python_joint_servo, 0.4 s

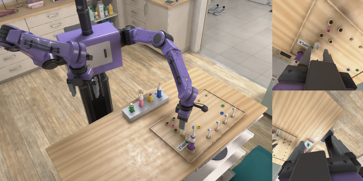R joints 152 29 46 94 109 104 -137, 476 -159 366, 0 0 -100, -57 -82 0, 94. L joints 109 18 34 52 -18 -80 -107, 655 259 105, -1 0 -100, -59 81 0, 42. Torso joints 787. Base. Camera 1244 -270 1004, -69 32 -65, 46 89 -5
right.servo_j([2.659, 0.498, 0.795, 1.638, 1.894, 1.811, -2.385])
right.gripper.move(0.094)
left.servo_j([1.906, 0.311, 0.589, 0.908, -0.314, -1.403, -1.867])
left.gripper.move(0.042)
torso.move(0.787)
base.move(0.000, 0.000, 0.000)

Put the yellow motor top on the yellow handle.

left.servo_j([1.890, 0.303, 0.585, 0.893, -0.322, -1.382, -1.869])
